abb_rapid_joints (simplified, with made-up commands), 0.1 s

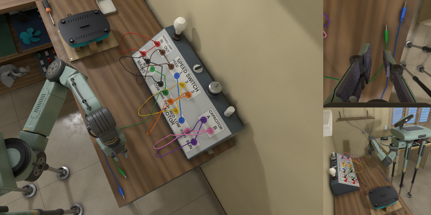R joints -53 95 54 129 -118 -99 -6, 540 -116 135, 4 -26 -96, -98 -21 1, 21. Torso joints 560. Base. Camera 531 -303 1008, 26 31 -91, 88 -46 10
MoveAbsJ [-52.5,95.0,53.7,128.9,-117.7,-98.6,-5.9], v10, fine, tool0;
g_MoveTo 21.0;
Set_torso [560.4];
Set_base [0.0,0.0,0.0];

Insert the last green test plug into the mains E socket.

MoveAbsJ [-48.8,94.1,56.5,130.9,-116.2,-97.5,-1.2], v200, fine, tool0;
Set_torso [561.3];
